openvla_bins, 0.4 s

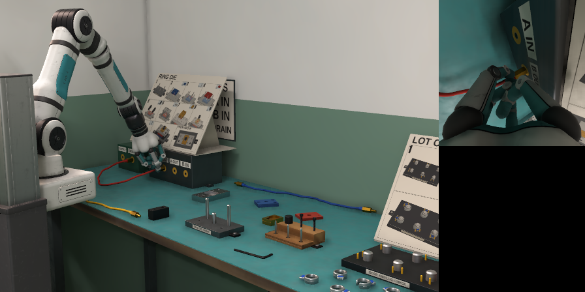R -232 79 2252, 32 85 42, 83 -4 -55, 2, tips 0 -4 142, -22 7 85, -6 1 130, -10 13 144, 14 6 110. Base. Camera 531, -1 -98 -18

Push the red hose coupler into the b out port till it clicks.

126 128 127 128 128 128 0 128 105 142 128 128 128 128 128 128 117 146 136 128 128 128 128 128 128
